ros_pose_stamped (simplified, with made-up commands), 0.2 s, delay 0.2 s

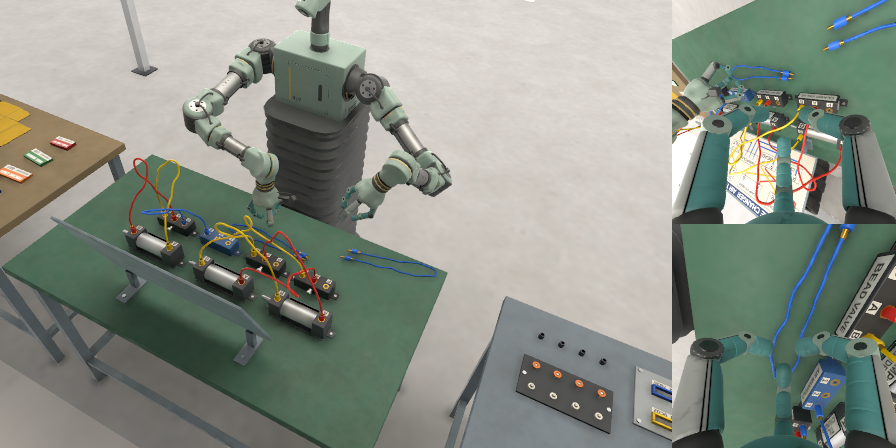R 447 41 85, 0 0 -100, 97 -25 0, 27, tips 0 -22 133, 19 11 132, -19 10 132. L 428 328 241, 19 -51 -84, -28 79 -55, 40, tips 0 28 146, 24 -14 146, -24 -14 146. Base. Camera 1383 710 1234, -64 -28 -71, -45 89 6
right_pose: {position: {x: 0.4474, y: 0.0406, z: 0.0848}, orientation: {x: 0.790, y: 0.613, z: 0.000, w: 0.001}}
right_gripper: {position: 0.0271}
right_thumb: {thumb_x: 0.0000, thumb_y: -0.0216, thumb_z: 0.1328}
right_index: {index_x: 0.0188, index_y: 0.0110, index_z: 0.1323}
right_middle: {middle_x: -0.0186, middle_y: 0.0104, middle_z: 0.1324}
left_pose: {position: {x: 0.4280, y: 0.3280, z: 0.2407}, orientation: {x: -0.165, y: 0.944, z: -0.281, w: 0.050}}
left_gripper: {position: 0.0401}
left_thumb: {thumb_x: 0.0000, thumb_y: 0.0280, thumb_z: 0.1462}
left_index: {index_x: 0.0243, index_y: -0.0138, index_z: 0.1463}
left_middle: {middle_x: -0.0243, middle_y: -0.0141, middle_z: 0.1464}
base: {forward: 0.0000, left: 0.0000, turn_left: 0.000}

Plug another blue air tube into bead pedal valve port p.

right_pose: {position: {x: 0.4475, y: 0.0346, z: 0.0283}, orientation: {x: 0.801, y: 0.598, z: -0.001, w: 0.001}}
right_thumb: {thumb_x: 0.0000, thumb_y: -0.0215, thumb_z: 0.1328}
right_index: {index_x: 0.0188, index_y: 0.0111, index_z: 0.1323}
right_middle: {middle_x: -0.0187, middle_y: 0.0104, middle_z: 0.1323}
left_pose: {position: {x: 0.4281, y: 0.3279, z: 0.2407}, orientation: {x: -0.165, y: 0.944, z: -0.280, w: 0.050}}
left_gripper: {position: 0.0399}
left_thumb: {thumb_x: 0.0000, thumb_y: 0.0281, thumb_z: 0.1462}
left_index: {index_x: 0.0244, index_y: -0.0138, index_z: 0.1462}
left_middle: {middle_x: -0.0243, middle_y: -0.0140, middle_z: 0.1464}
base: {forward: 0.0001, left: 0.0001, turn_left: 0.000}
